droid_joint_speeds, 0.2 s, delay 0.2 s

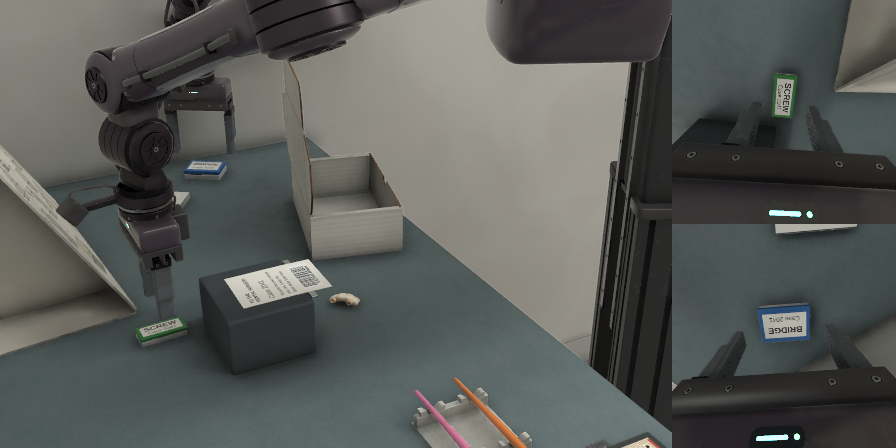R joints 81 32 -110 50 -66 10 -153, 598 -321 57, 0 0 -100, 100 -9 0, 89. L joints 82 28 -109 69 -66 1 -18, 558 193 57, 0 0 -100, 50 -87 0, 51. Torso joints 800. Base. Camera 275 1100 614, 6 -89 -45, -100 -5 -3

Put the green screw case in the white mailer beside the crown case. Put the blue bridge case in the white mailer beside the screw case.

[-0.18, -0.15, -0.04, -0.27, 0.15, 0.06, -0.03, 0.19, -0.15, -0.09, -0.05, -0.21, 0.14, 0.00, -0.13, 0.53, 0.000, 0.000, 0.000, 0.00]
